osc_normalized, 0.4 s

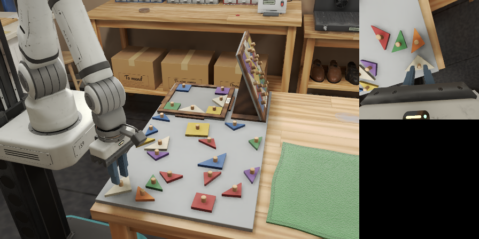R 384 -190 952, 0 0 -100, -23 -97 0, 22. Base. Camera 752 -755 1504, -29 80 -52, 95 31 -5

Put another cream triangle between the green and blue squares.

[0.000, 0.008, -0.092, 0.000, 0.000, 0.000, 0.61, 0.000, 0.000, 0.000]
